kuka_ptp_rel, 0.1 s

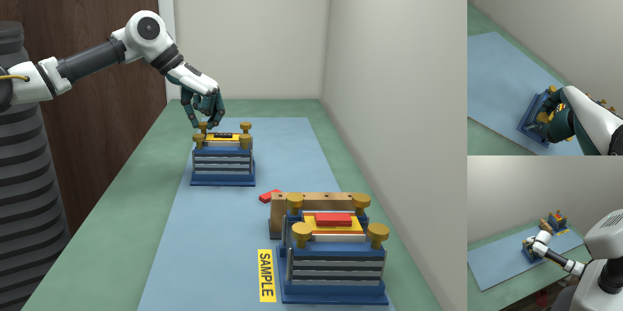R joints 4 21 103 1 -76 35, 460 -383 121, 1 1 -100, 86 -50 0, 15, tips 13 32 124, 23 61 125, 5 63 125, -10 43 56, -22 42 51. Torso joints 449. Base. Camera 146 -1115 398, 43 80 -41, 88 -48 -1

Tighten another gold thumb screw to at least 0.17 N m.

PTP_REL {A1 0.60, A2 -1.12, A3 -0.71, A4 -2.51, A5 -1.05, A6 2.81}
GRIP(0.4)
